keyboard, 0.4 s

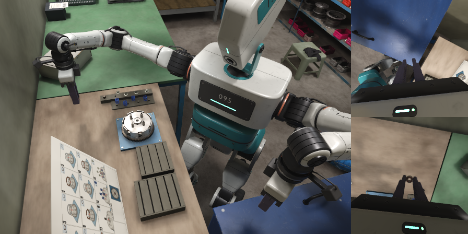R -376 740 749, -1 100 0, -26 0 96, 25. L 276 648 284, 0 100 0, -67 0 -75, 20. Base. Camera 855, 3 74 67, 100 -5 0

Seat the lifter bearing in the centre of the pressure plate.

R> d90 r2 s26 x24
